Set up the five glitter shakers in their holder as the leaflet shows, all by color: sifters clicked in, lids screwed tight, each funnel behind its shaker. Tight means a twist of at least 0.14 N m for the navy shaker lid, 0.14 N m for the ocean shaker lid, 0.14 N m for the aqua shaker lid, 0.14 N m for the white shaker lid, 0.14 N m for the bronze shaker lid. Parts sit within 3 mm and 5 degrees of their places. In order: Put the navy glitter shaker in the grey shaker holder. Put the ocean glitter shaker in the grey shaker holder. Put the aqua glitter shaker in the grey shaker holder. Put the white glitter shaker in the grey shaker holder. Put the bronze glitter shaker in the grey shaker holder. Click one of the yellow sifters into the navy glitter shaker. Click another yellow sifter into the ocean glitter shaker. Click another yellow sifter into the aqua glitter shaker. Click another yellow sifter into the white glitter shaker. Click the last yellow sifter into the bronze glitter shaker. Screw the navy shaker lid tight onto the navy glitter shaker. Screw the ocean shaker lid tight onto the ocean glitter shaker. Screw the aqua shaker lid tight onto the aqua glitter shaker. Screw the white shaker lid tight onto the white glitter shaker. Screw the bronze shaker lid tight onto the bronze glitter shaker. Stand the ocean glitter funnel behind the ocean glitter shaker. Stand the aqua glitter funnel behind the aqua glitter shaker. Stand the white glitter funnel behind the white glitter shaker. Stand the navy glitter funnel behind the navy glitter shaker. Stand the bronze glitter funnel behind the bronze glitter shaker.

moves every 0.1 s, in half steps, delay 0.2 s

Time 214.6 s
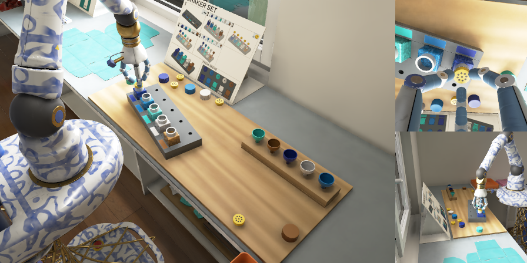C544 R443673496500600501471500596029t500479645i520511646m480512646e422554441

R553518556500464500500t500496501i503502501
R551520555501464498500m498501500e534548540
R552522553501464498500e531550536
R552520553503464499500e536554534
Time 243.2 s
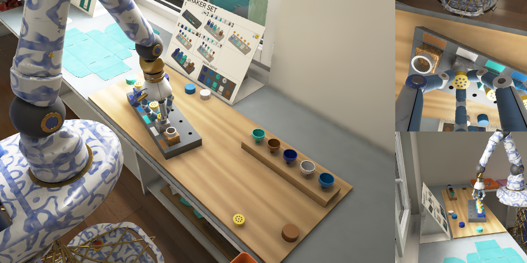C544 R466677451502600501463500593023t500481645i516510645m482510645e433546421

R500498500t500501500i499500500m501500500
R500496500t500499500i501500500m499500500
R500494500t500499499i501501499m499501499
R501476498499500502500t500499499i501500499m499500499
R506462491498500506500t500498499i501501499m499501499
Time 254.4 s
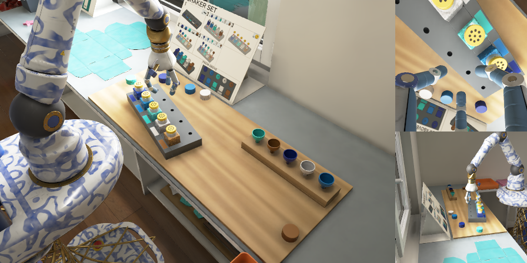C544 R467672484500600499425501566052t500466646i530517647m470517646e436553433

R485516611503464499500
R485518611503464499500
R486520609503464499500
R489528601503466499500
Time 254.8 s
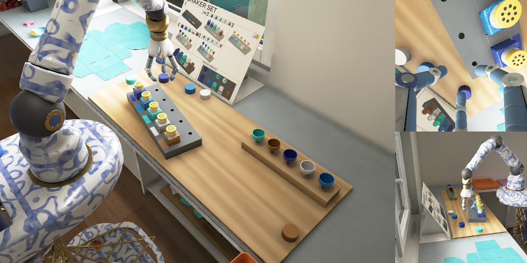C544 R464675508500600499410500544052t500466646i530517647m470517646e439564446

R486536592504472500500
R492546562504482500500
R497548533503490499500
R502530512
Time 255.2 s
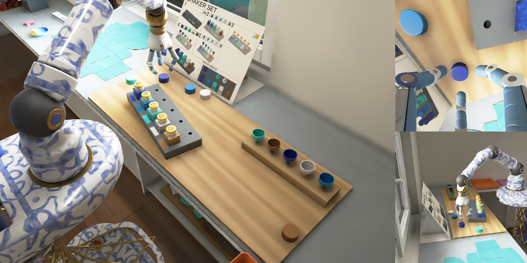C544 R461682529500600499402500522052t500466646i530517647m470517646e440581459

R501510503
hold
hold
R503514499
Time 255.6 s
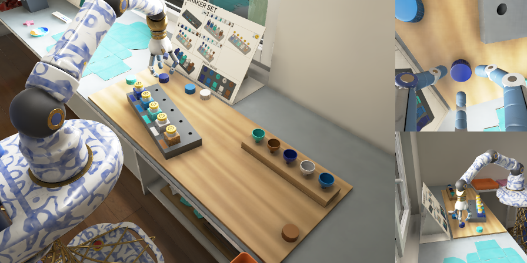C544 R461687532500600500402500519052t500466646i530517647m470517646e440587462

R503526499
R501530498
R500526500
R500516500
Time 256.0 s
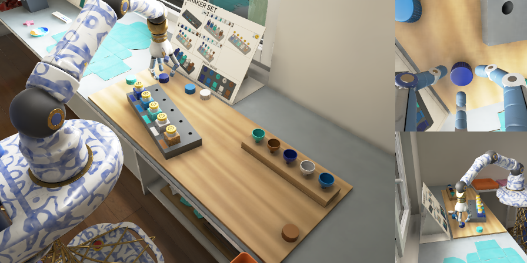C544 R462691531500600500402500519052t500466646i530517647m470517646e440589463

hold
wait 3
Rt500505500i495497500m505497500
Rt500511500i490494500m509495500
Rt500504499i494497498m505497498
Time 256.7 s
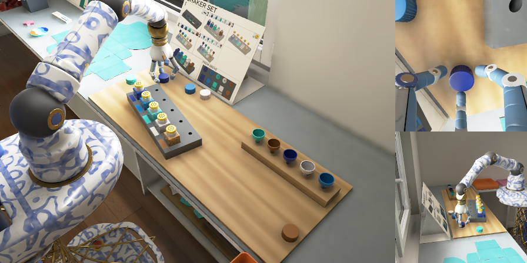C544 R462694531500600500402500519052t500466646i530517647m470517646e441591464

Rt500513495i482490492m517490493
Rt500506498i492496497m507496497
Rt500517494i480489491m520489491
Rt500527487i469482480m532482480
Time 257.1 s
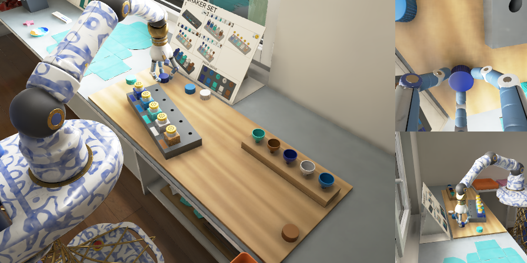C544 R462693531500600500402500519037t500473646i522513645m477513645e441591463

Rt500529484i465480476m535480476
R499488497499496502500i466480476
R497468492499490502500
R489448478500468500500t500528485i467480477e494448478
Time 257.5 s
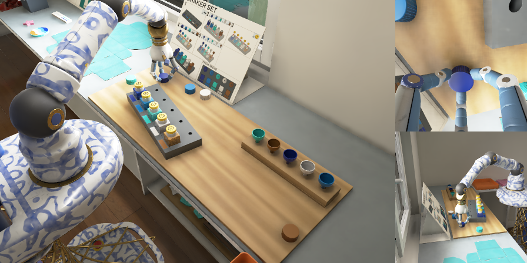C544 R462693531500600500402500519034t500475645i521512645m478513645e441591463

R476438458501434498500
R466438441500412500500
R462442430500406500500
R459448425500404500500
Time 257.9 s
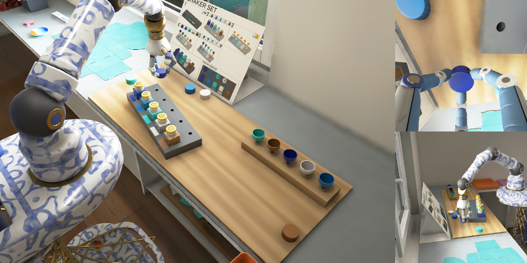C544 R459684527500600500400500493033t500476645i521512645m478513645e440580458

R456452422498402499500
R456454422498402499500
R456458424497404501500
R463472433497424501500
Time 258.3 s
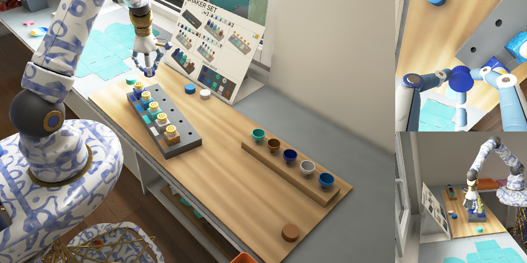C544 R450673511500600501429501430033t500476645i521512645m478513645e441563444

R474498453497454501500
R486510475497478501500e512500486
R495508491
hold
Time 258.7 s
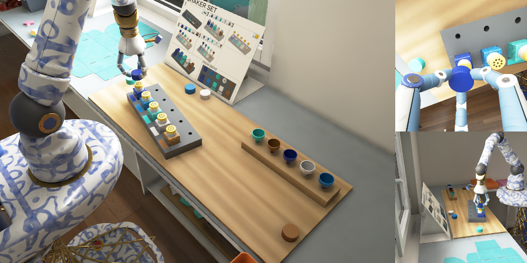C544 R442667497500600501476501403033t500476645i521512645m478513645e440554433

Rm534478477
hold
R504506502499496502500
R510514502501488503500e527514502
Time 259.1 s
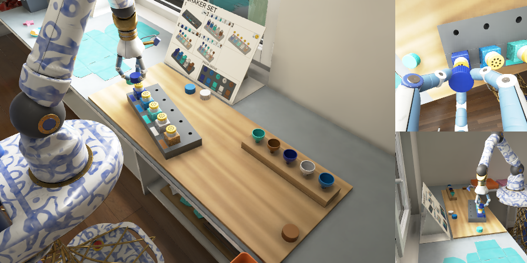C544 R441668496500600500479500402033t500476645i521512645m478513645e442555432

R510520502502486501500e534518501
R504522500e526518504
R500520500e517514505
R500518500e513512505
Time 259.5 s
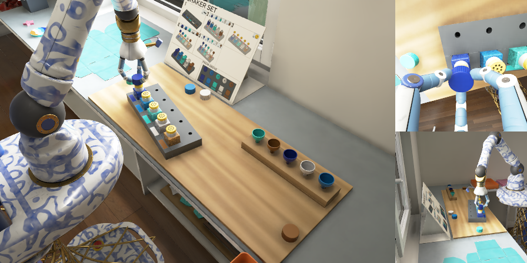C544 R443671496499600500486500401033t500476645i521512645m478513645e446558433

R500516500e509510504
R500512500
R500506500500514500500
R500504500500542500500
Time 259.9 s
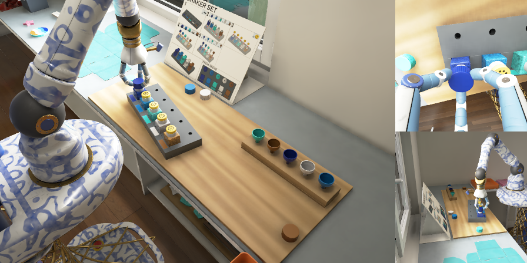C544 R443675496499600500487500401033t500476645i521512645m478513645e449561434

R500504500500568500500
R500504500500588500500
R500504500500598500500
R500504500498602499500
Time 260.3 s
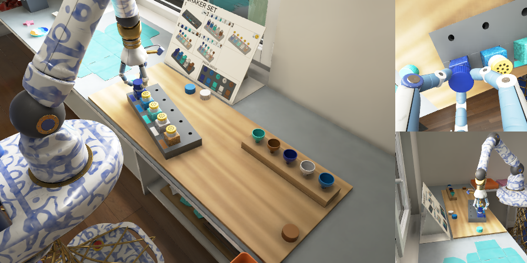C544 R443676496499600501460500408033t500476645i521512645m478513645e447560435

R500504500497604501500
R500504500500604500500
R500504500500602500500
R500504500497602501500
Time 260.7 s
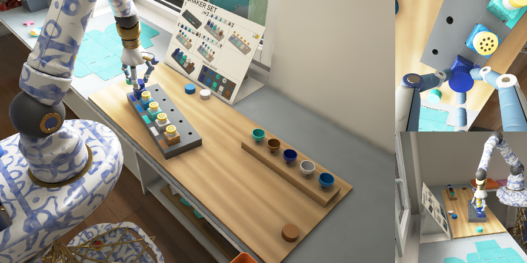C544 R443676496500600500409500459033t500476645i521512645m478513645e440557437

R502504501497602501500
R500504500498602499500
R500506500500602500500
R500506500500602500500
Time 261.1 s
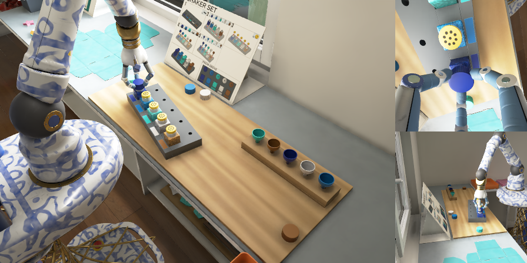C544 R443676496500600500406500533033t500476645i521512645m478513645e434556439

R502504501497602501500
R502506501497602501500m533477476
R500506500500596500500
R501506498500582500500
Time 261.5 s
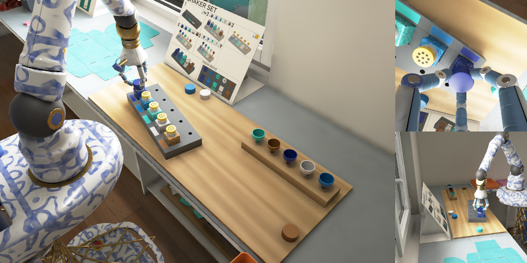C544 R443676496500600499453501589033t500476645i521512645m478513645e428556441

R503506499500556500500
R502504501500526500500
R500504500500508500500
hold
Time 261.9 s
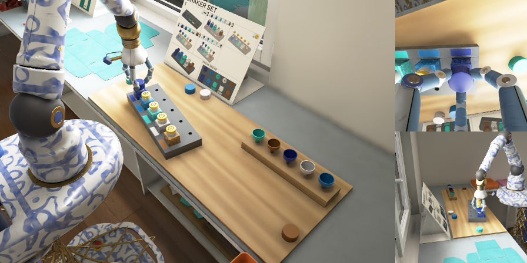C544 R443676496500600499510501600033t500476645i521512645m478513645e424556443

hold
R501506498499528502500
R498506499499558502500
R498506499498580499500e472506515
